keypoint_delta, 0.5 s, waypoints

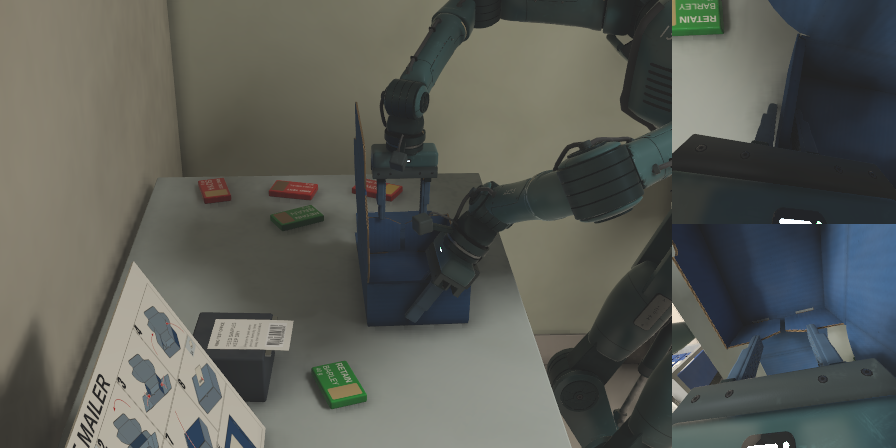R 108 767 1552, -1 100 1, -100 -1 -4, 62. L 111 821 1316, -57 82 -6, -3 5 100, 20. Base. Camera 850, -1 45 89, 100 1 0

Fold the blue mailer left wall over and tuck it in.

R501512501506500502497501502 L501523506495498485495489477 B500500500
